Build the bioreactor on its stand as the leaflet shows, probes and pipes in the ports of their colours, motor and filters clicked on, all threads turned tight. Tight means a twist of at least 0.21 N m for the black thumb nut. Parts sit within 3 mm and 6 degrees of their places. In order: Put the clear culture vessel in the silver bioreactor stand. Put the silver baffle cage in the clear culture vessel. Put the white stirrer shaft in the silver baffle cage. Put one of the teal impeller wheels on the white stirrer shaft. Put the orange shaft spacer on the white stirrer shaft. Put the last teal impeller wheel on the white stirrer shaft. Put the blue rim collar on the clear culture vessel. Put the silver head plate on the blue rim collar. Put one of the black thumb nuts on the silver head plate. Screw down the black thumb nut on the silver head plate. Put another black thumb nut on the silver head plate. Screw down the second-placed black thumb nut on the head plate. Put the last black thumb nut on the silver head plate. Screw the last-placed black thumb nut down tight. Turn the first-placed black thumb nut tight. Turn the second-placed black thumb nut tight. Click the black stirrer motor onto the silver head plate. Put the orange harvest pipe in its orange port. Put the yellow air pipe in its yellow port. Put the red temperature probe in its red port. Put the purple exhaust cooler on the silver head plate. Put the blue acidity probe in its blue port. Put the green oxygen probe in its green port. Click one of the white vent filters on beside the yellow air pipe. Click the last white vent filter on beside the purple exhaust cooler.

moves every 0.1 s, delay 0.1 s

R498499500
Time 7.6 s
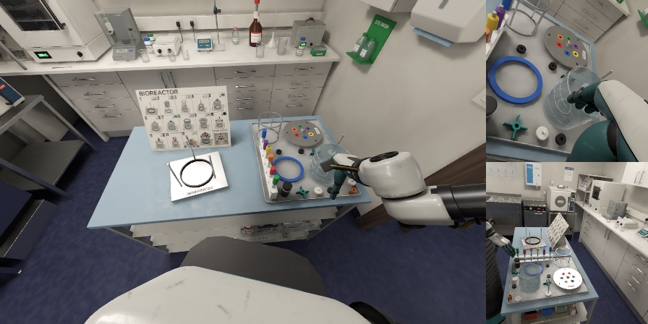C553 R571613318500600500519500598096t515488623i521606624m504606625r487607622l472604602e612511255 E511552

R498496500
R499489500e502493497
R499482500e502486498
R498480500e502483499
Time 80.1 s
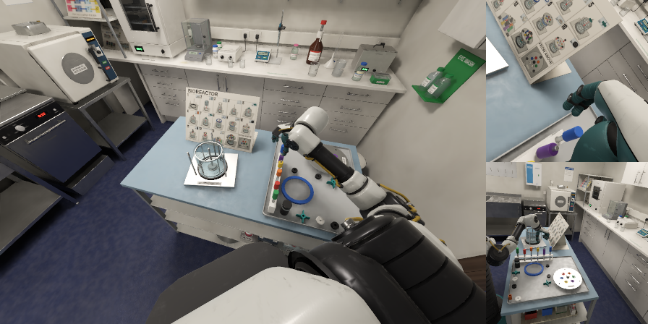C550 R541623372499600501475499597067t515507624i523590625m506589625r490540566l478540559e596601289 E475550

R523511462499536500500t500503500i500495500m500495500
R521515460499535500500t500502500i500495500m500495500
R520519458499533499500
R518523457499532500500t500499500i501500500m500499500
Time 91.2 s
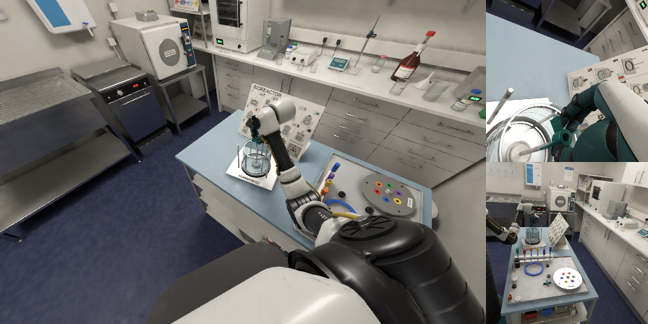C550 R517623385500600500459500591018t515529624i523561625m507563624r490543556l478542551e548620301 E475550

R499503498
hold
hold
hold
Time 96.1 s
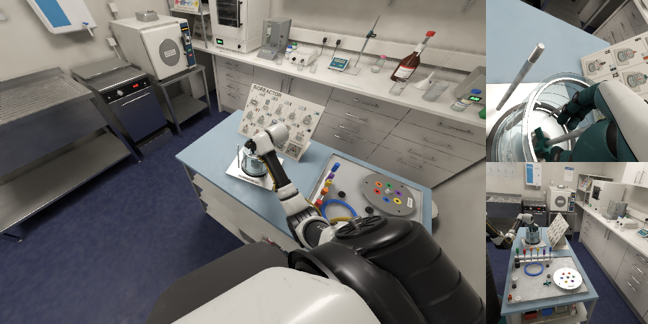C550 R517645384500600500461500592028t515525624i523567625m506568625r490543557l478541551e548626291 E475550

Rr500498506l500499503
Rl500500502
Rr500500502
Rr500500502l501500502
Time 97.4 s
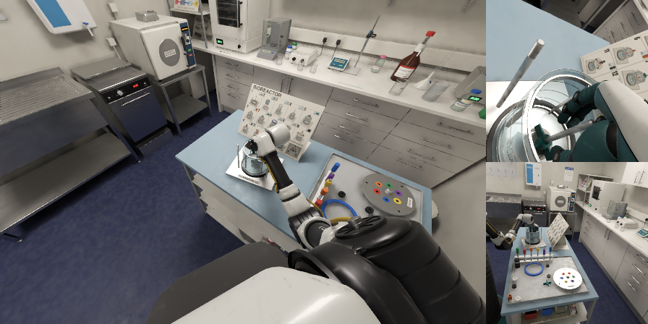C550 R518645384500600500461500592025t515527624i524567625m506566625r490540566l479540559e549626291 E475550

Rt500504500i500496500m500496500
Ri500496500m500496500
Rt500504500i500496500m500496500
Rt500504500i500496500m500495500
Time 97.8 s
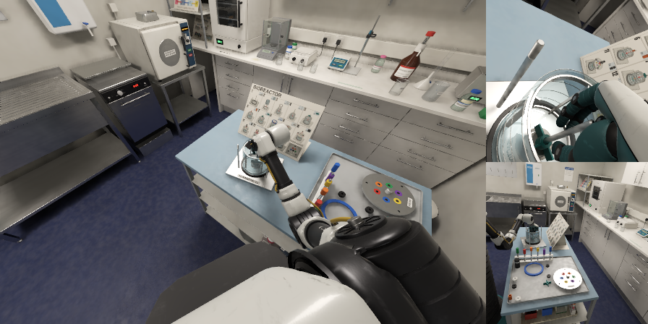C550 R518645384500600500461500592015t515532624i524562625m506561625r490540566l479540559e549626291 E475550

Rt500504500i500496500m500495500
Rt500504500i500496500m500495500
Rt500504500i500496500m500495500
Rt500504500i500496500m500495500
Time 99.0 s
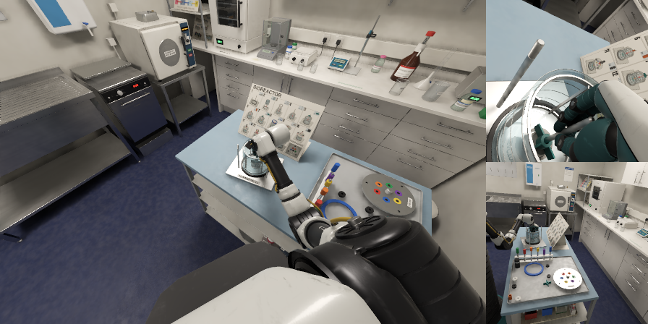C550 R518645384500600500461500592000t516541624i524555625m507550624r490540563l479540557e549626291 E475550

Rr500500497l500500498
Rl500501498
hold
R499497499r500501499l500501499
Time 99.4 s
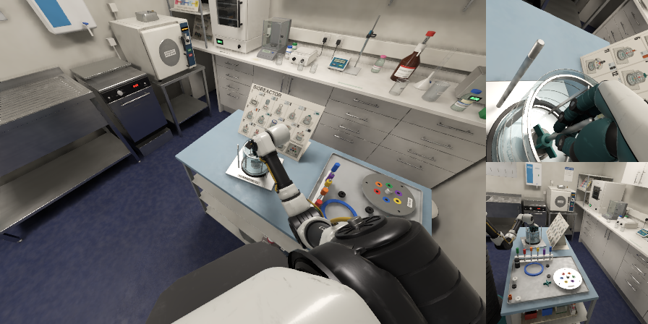C550 R518645384500600500461500592000t515541624i524554625m506549624r490540560l479540554e549626291 E475550

R499495499
hold
R499497500r499501499
R498498500
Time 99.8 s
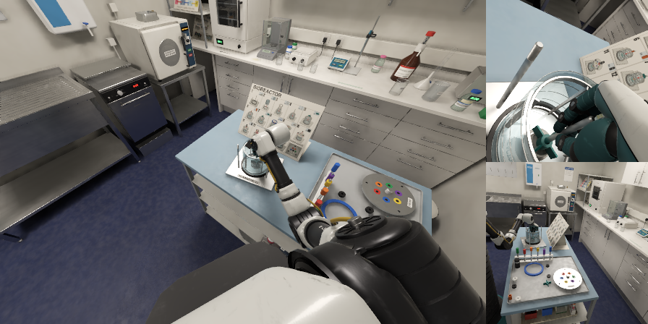C550 R518644384500600500461500592000t515541624i524554625m506549624r490541559l478541554e549626291 E475550

R498498500
R499499500
R499500499
R499500499
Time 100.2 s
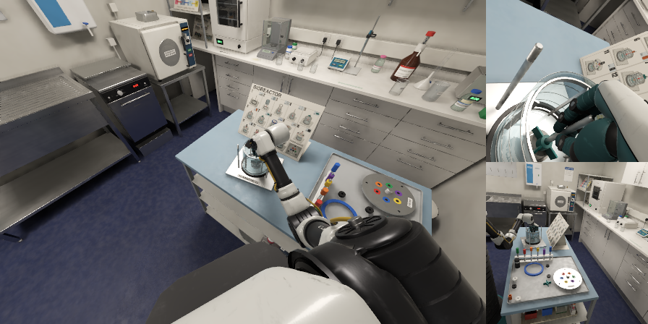C550 R518644384500600500461500592000t515541624i524554625m506549624r490541559l478541554e549626291 E475550

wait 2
Ri499497499
Rt501500500i500501500m501504501r500500501l501499501
Rt500491501i501509500m501513501r500500502l501498503
Rt500485501i501510500m500514501r500499506l500499503
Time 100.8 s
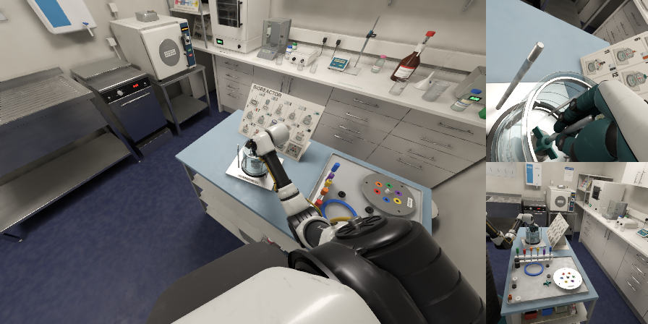C550 R517645384500600500461500592000t515541624i524555626m506550625r490541559l478541554e549626291 E475550

Rt500486501i501513500m500515501
Rt500491500i500510500m500513500r500499505l500500502
Ri499505500m500507500r500500502
Ri499500500m500502500l500500502
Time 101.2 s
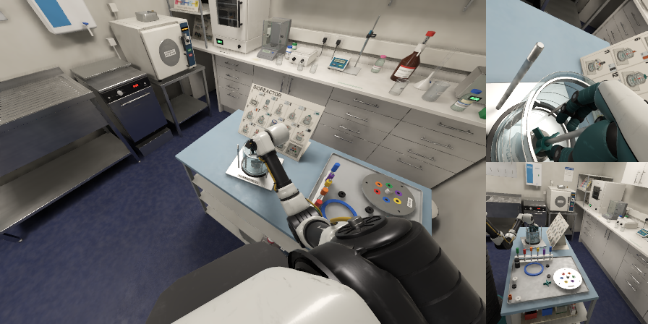C550 R517645384500600500461500592027t515526625i525569626m506568625r490540565l478540557e549626291 E475550

Rm500499500
Rl501500501
Rm500499500
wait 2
R500488499
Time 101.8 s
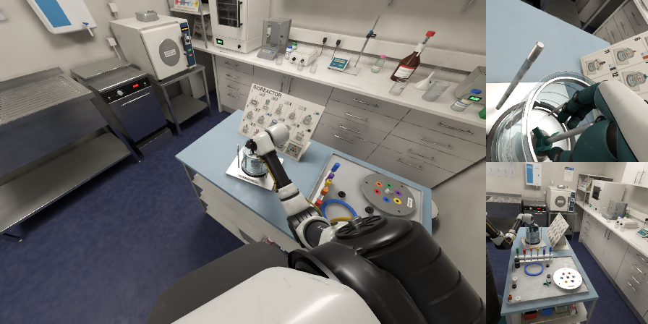C550 R517645384500600500461500592029t515525624i524569626m506569625r490540566l479540559e549626291 E475550

R500476499t500497500i500503500m500504500
R499462499
R499455498500498500500t500497500m500503500
R501453491499493500500
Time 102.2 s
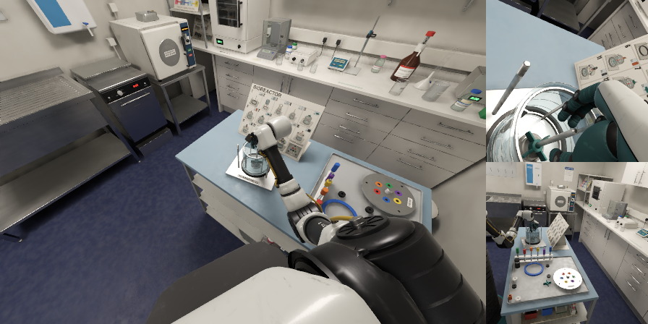C550 R517635384500600501461499592035t515522624i524572626m506572625r490540566l479540559e549624294 E475550

R504455484499488500500
R506467477500483500500
R506479474500480500500
R506490474499480501500
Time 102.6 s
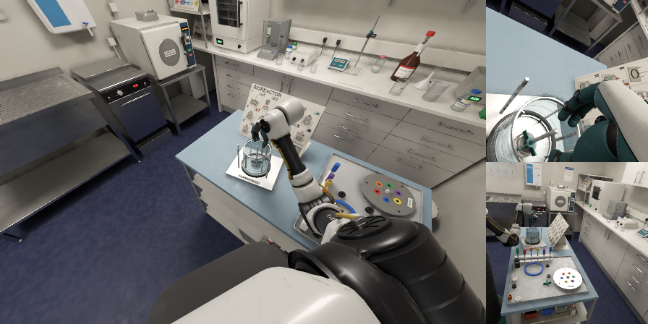C550 R520620378500600501445500584036t515521624i524572626m506573625r490540566l479540559e557619300 E475550

R504496477499483501500
R503501482499487501500
R501502487500490500500
R500501493
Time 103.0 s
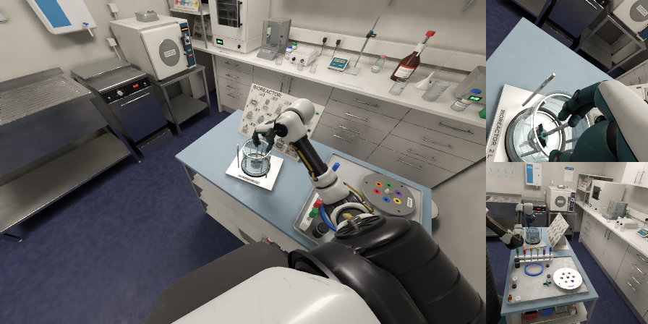C550 R521619370500600500428500570036t515521624i524572626m506573625r490540566l479540559e574613298 E475550

R499500497500498500500
hold
hold
hold
hold
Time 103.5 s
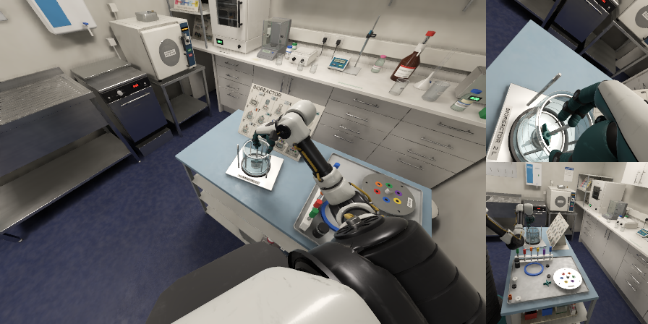C550 R521619369500600500426500567036t515521624i524572626m506573625r490540566l479540559e578612296 E475550

hold
R499499500
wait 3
B500500498
B499498491
B497496481
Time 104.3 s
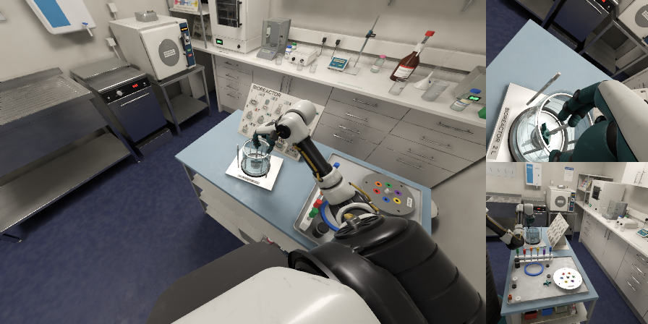C550 R521619369500600500426500567036t515521624i524572626m506573625r490540566l479540559e578612297 E475550

B495493471
B493491461
B491490451
B490489444
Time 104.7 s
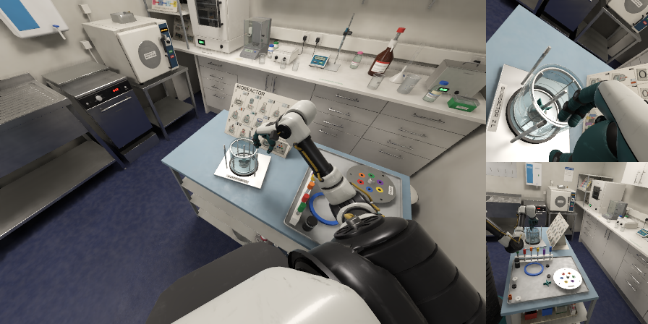C550 R522619369500600500426500567036t515521624i524572626m506573625r490540566l479540559e577612298 E475550

B489487436
B488485430
B487485426
B487484422
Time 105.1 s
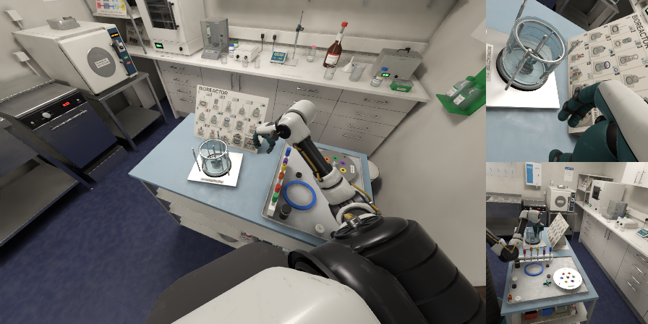C550 R522619369500600500426500567036t515521624i524572626m506573625r490540566l479540559e575612299 E475550

B486483419
B486483418
B486484419
B486484421
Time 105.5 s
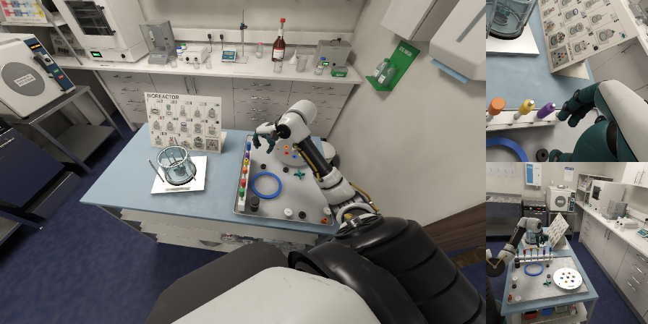C550 R521619369500600500426500567036t515521624i524572626m506573625r490540566l479540559e574612299 E475550

B486484425
B488485430
R498499499 B489486434
B490488442
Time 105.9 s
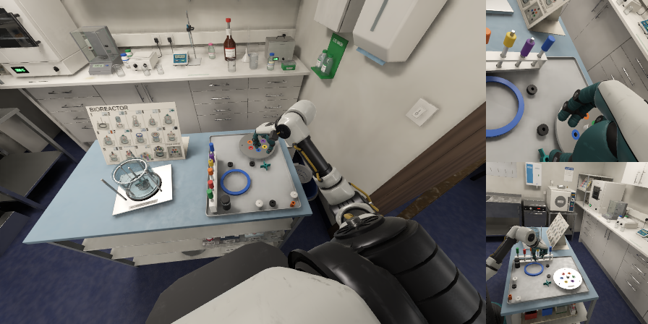C550 R521619369500600500426500567036t515521624i524572626m506573625r490540566l479540559e575612299 E475550

B491490450
B493492458
B495493468
B496495478
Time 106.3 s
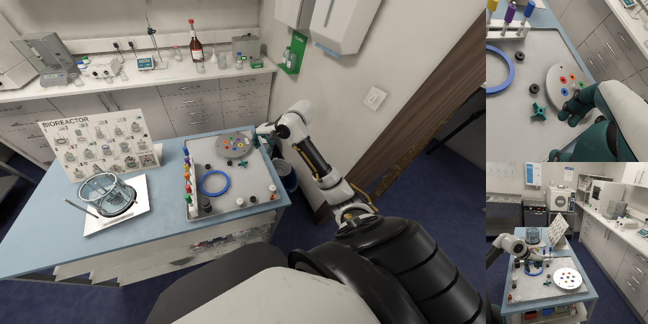C550 R521619369500600500426500567036t515521624i524572626m506573625r490540566l479540559e575612298 E475550

B498497488
hold
hold
hold
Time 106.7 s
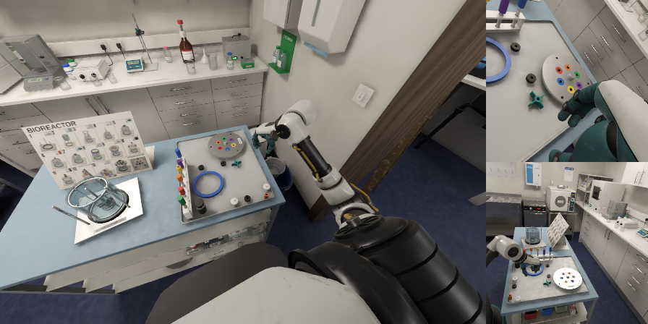C550 R521619369500600500426500567036t515521624i524572626m506573625r490540566l479540559e577612297 E475550

hold
hold
hold
R501507492500494500500
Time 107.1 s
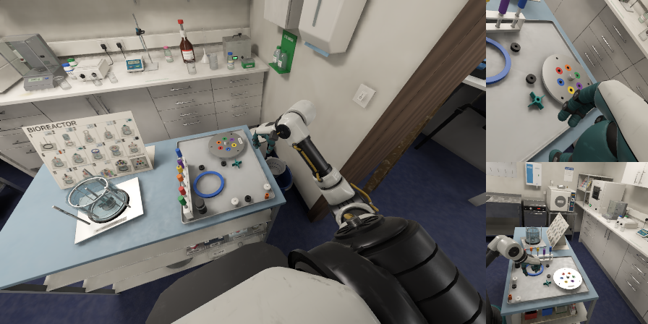C550 R521619369500600500426500567036t515521624i524572626m506573625r490540566l479540559e578612296 E475550

R502517483500487500500
R504528474500479500500
R506534468500474500500
R507539465500472500500
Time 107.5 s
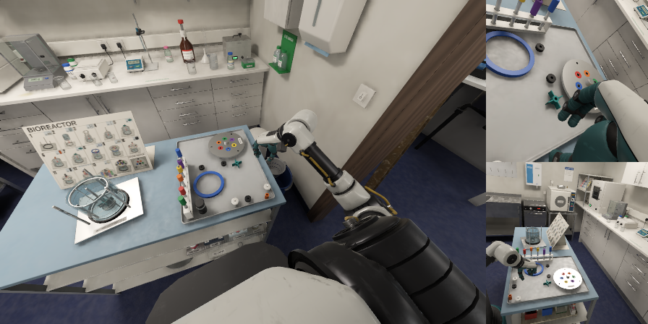C550 R523628362500600500414500550036t515521624i524572626m506573625r490540566l479540559e586609292 E475550

R507540464500471501500
R505537467500472501500
R505533471500475500500
R503528475500479500500
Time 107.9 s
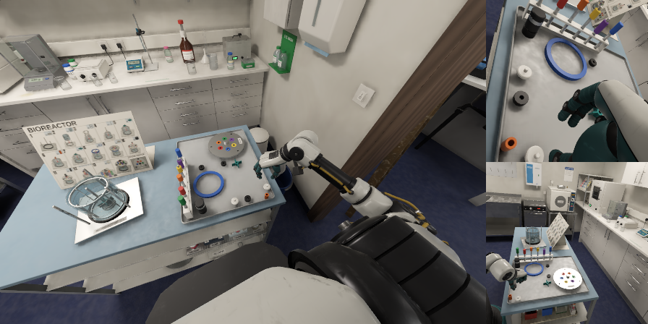C550 R526643348500600501401500513036t515521624i524572626m506573625r490540566l479540559e597603284 E475550

R503523479499483500500
R503518484499487500500
R501513488500490500500
R500506494500494500500
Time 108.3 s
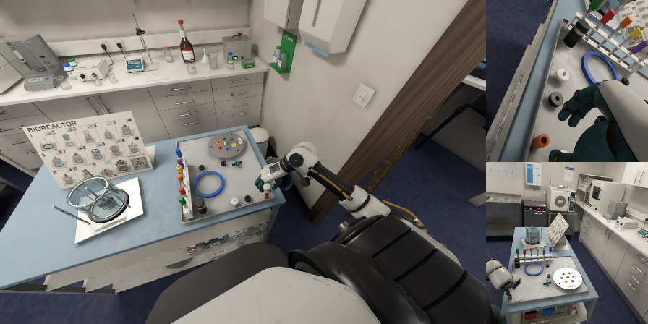C550 R527653340500600500400500491036t515521624i524572626m506573625r490540566l479540559e596606280 E475550

hold
R499499500
hold
hold
R499504499
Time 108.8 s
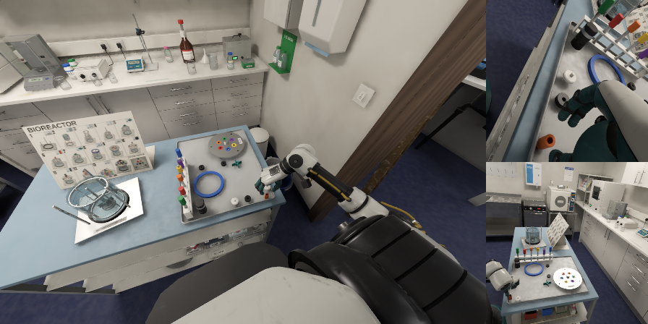C550 R528654339499600500401499487036t515521624i524572626m506573625r490540566l479540559e595607279 E475550

R499509499500500499500
R499513500
R499514501
R499513500
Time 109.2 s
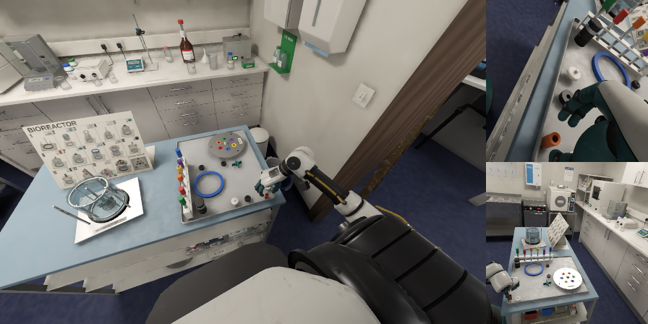C550 R528658339500600500401500487036t515521624i524572626m506573625r490540566l479540559e593610278 E475550

R499512499
R499510499
R499508500
R500506500
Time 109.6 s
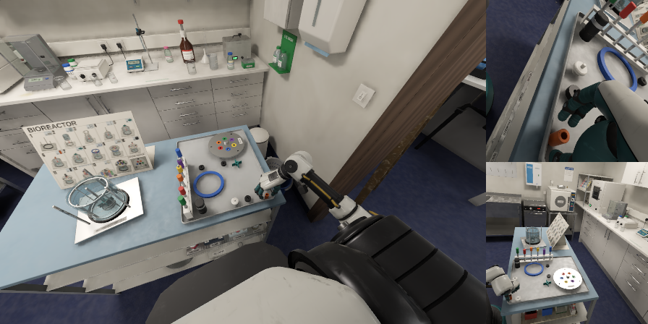C550 R528664339500600500401500487036t515521624i524572626m506573625r490540566l479540559e589614276 E475550

R499504500
R499502500
hold
R499499500
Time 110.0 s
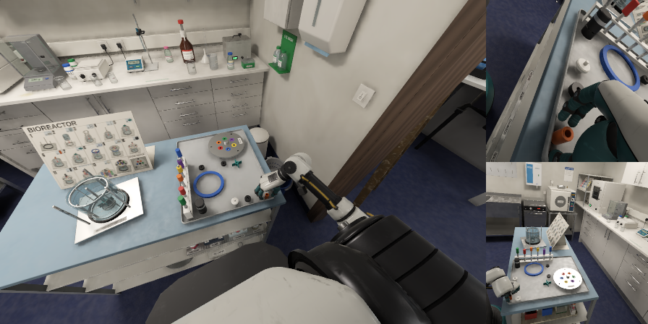C550 R528665339500600500401500487036t515521624i524572626m506573625r490540566l479540559e588615275 E475550

Rt500506500i500494500m500495500
hold
Rt500506500i500494500m500495500
Rt500505500i500494500m500495500
Rt500504500i500494500m500495500
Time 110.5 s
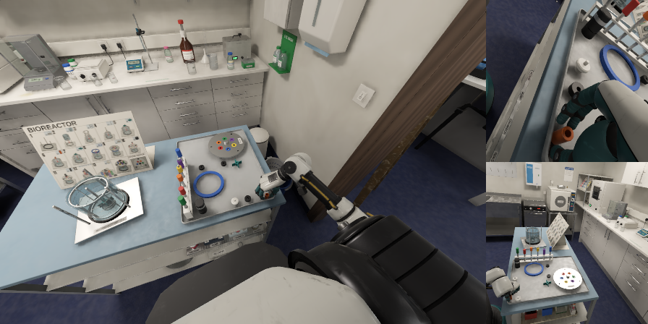C550 R528665339500600500401500487025t515527624i524566626m506568625r490540566l479540559e588616275 E475550

Rt500504500i499494500m500495500
Rt500504500i499493500m500495500
Rt500505500i500493500m500495500
Rt500505500i500493499m500495500
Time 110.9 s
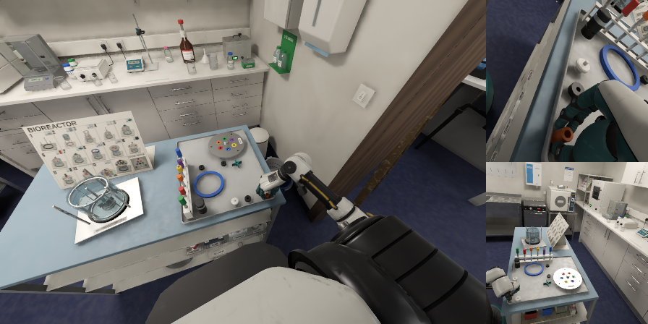C550 R528665339500600500401500487014t515532625i524559626m506562625r490540566l479540559e588616275 E475550

Rt500501500i500496499m500499500
Rt500506498i499495498m500498498
Rt501511496i499494497m500496497r500500497l500500498
Rt501514495i498493497m500495497
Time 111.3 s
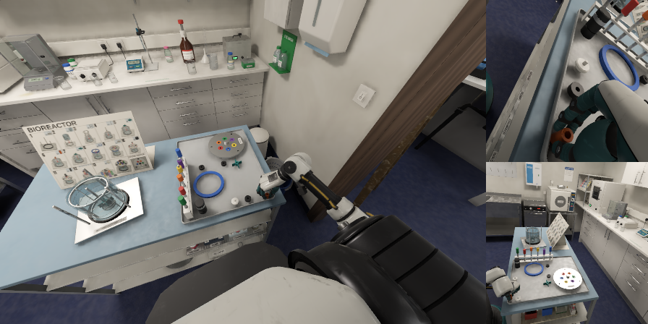C550 R528665339500600500401500487011t515532625i524556626m506560626r490540566l479540559e588616275 E475550

Rt502512496m500495498r500500497l501500497
Ri498492498r500500497
Rt501507498i499494498m500496499l501501498
Rt501508498r500500497l500500498
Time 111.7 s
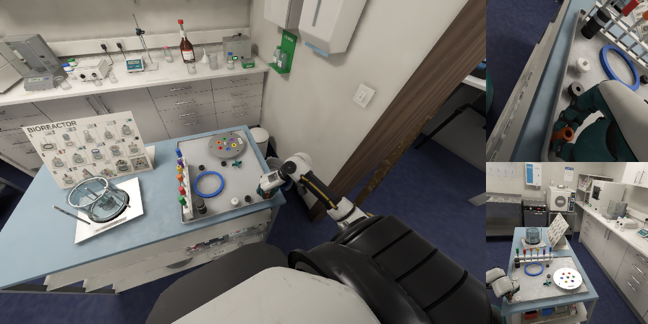C550 R528665339500600500401500487009t515534624i524557626m506559625r490540562l479540556e588615275 E475550

Rt501510497i499493497m500495498l500500498
R499493499t502512497r500501497l500500498
R500481499r500501497l500501498
R495470505500502500500l500501498
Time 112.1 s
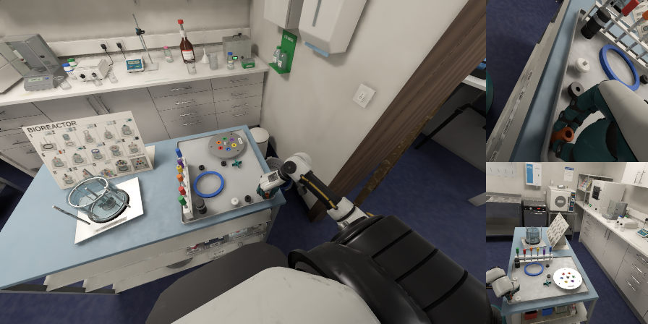C550 R528665339500600500401500487009t515534624i524556626m507559625r490540559l479540553e588615275 E475550

R485464516500506500500t501508498i499495499m499496499r500501498
R474464529499509500500l500501499
R466467540499512500500r500502499
R461471546500514500500
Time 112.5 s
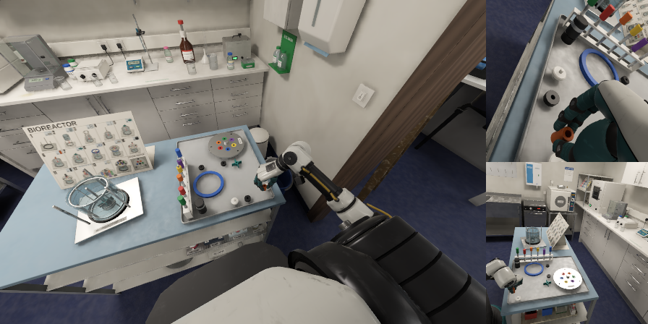C550 R523652346500600500400500494009t515534625i524556626m506559625r490541557l478541551e586614282 E475550

R460474547500515499500
R460474547500515499500t501510497i498494498m500496498
R461474547501515500500t502511496i498493497m500495497
R461473547501515500500t502512496
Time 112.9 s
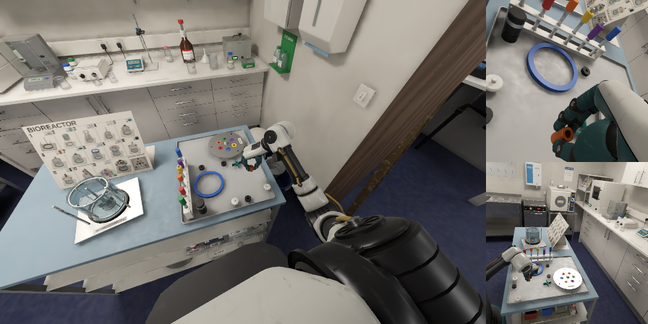C550 R508642364500600499401500514009t515534625i524556626m506559625r490543556l478542551e559622295 E475550

R461473546501515499500
R462474545501515499500
R463475544501515499500m500496499
R467477540501514499500
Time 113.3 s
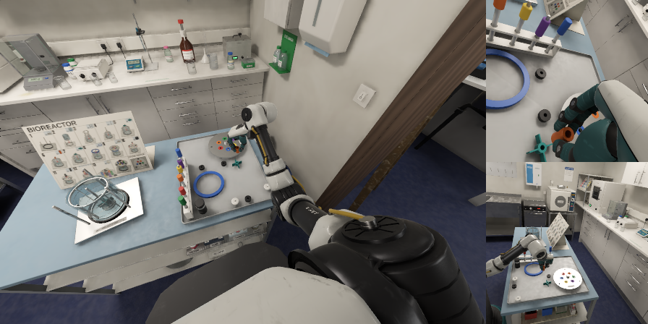C550 R492631383500600498406501535008t515534624i524556626m506559625r490543556l478542551e534615308 E475550

R470479536502512500500
R475482531502510500500
R479485526502508500500
R484488520501507499500
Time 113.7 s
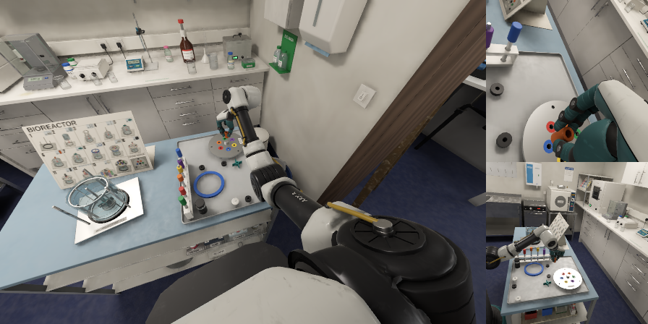C550 R480623398500600498413501550009t515534624i524556626m506559625r490543556l478542551e519602317 E475550

R487491515501506500500
R491493509501504500500
Rt501510497
R499498500t501508498i499494498m500497498
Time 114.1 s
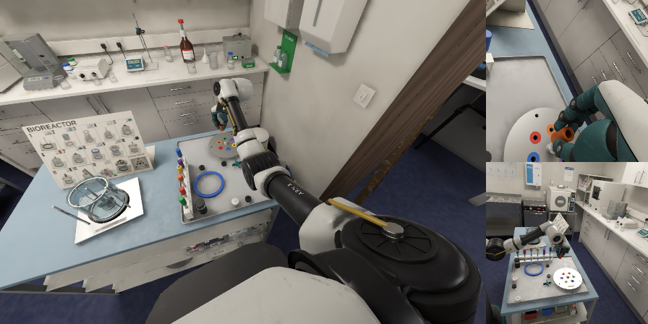C550 R475620405500600499418501557009t515534624i524556626m506559625r490543556l478542551e513594320 E475550

hold
hold
hold
hold
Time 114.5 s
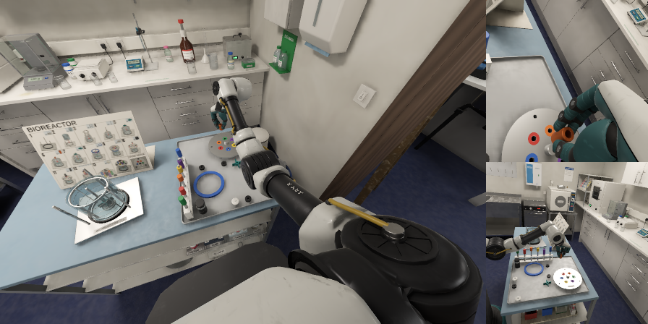C550 R475619406500600499418501557009t515533624i524556626m506559625r490543556l478542551e513594320 E475550

R500498498
R501498498
hold
hold
hold
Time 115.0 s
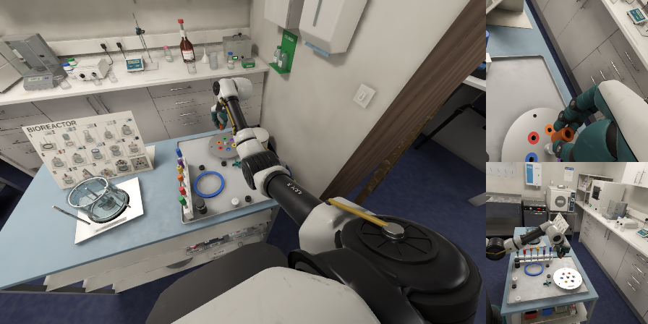C550 R475620406500600499418501557009t515533624i524556626m506559625r490543556l478542551e513594320 E475550

hold
B500500505
B500500515
R499498498 B500500527
B500500538
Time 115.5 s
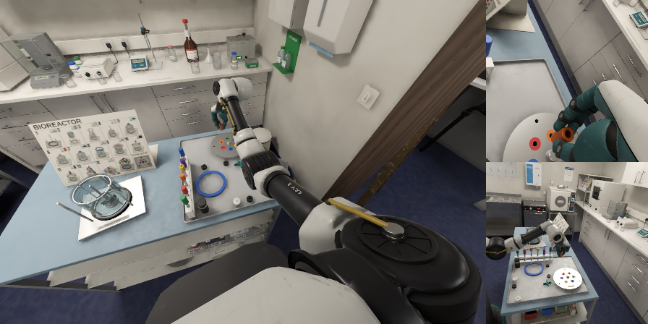C550 R475620406500600499418500557009t515533624i524556626m506559625r490543556l478542551e514594320 E475550

B500500547
B500500556
B500500564
B500500569
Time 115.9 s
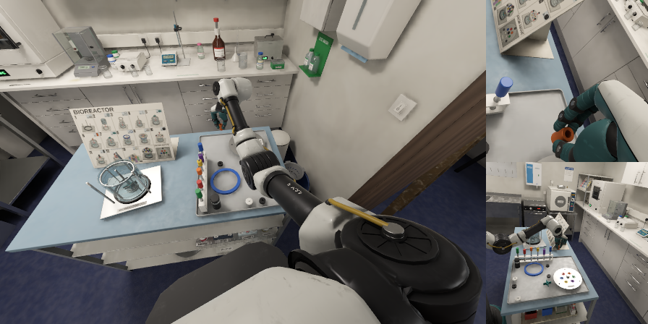C550 R475620406500600499418501557009t515533624i524556626m506559625r490543556l478542551e515594320 E475550

B500500575
B500500579
B500500580
B500500579
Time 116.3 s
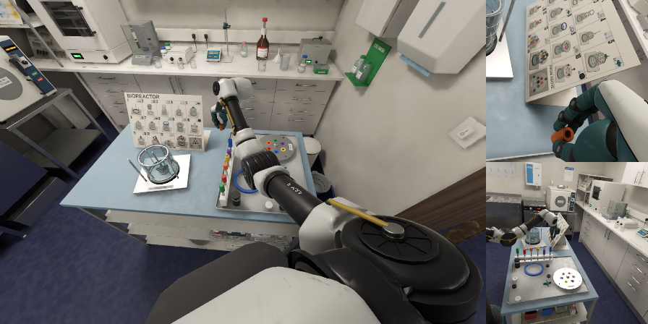C550 R475620406500600499418501557009t515533624i524556626m506559625r490543556l478542551e516594320 E475550

B500500578
B500500575
B500500570
B500500563
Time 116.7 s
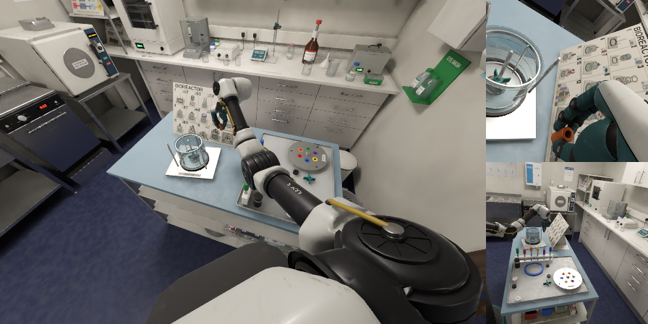C550 R475619405500600499418501557009t515533624i524556626m506559625r490543556l478542551e516594320 E475550

B500500556
B500500547
B500500536
B500500526
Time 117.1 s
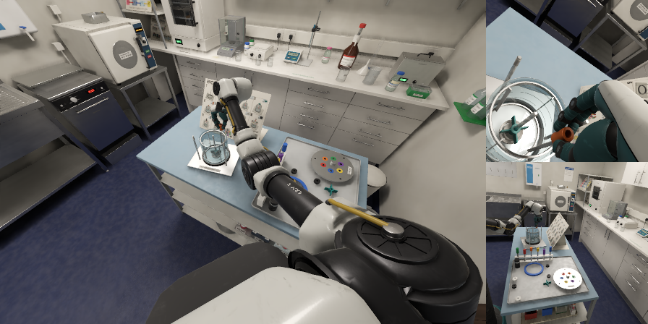C550 R475620406500600499418501557009t515533624i524556626m506559625r490543556l478542551e515594320 E475550

Rt501509497m501498499 B500500516
hold
hold
hold
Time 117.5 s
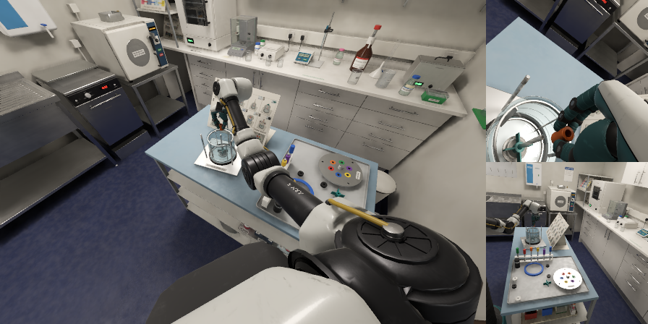C550 R475619406500600499418501557009t515534624i524556626m507560625r490543556l478542551e513594320 E475550

hold
hold
R496502495500497502500
R494506492500495504500
R495509493500496504500
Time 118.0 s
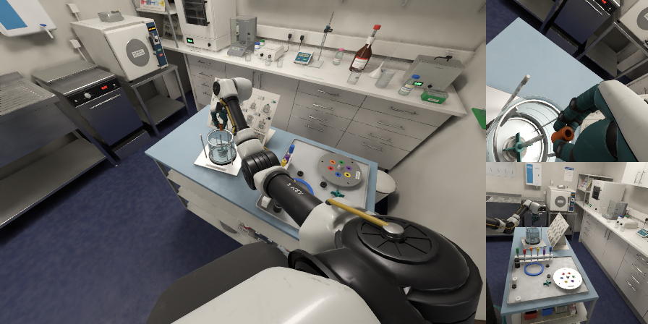C550 R474620405499600499417500556009t515534624i525556626m507560625r490543556l478542551e513594320 E475550

R498507496
R499504497t503509498i498494498
R499501498
hold
